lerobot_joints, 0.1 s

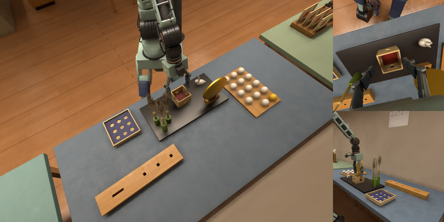R joints -4 -5 19 140 6 35 -14, 319 139 110, 14 9 -99, -55 84 0, 96. Torso joints 276. Base. Camera 793 139 772, -47 -8 -88, -2 100 -8
{"j1.pos": -4.0, "j2.pos": -4.8, "j3.pos": 19.5, "j4.pos": 140.2, "j5.pos": 5.8, "j6.pos": 35.0, "j7.pos": -14.2, "grip.pos": 70, "t1.pos": 276.0, "forward.pos": 0.0, "left.pos": 0.0, "turn_left.pos": 0.0}

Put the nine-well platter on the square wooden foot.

{"j1.pos": -1.1, "j2.pos": -5.7, "j3.pos": 14.6, "j4.pos": 137.6, "j5.pos": 6.6, "j6.pos": 40.4, "j7.pos": -22.2, "grip.pos": 41, "t1.pos": 276.0, "forward.pos": -0.1, "left.pos": 0.2, "turn_left.pos": 0.0}
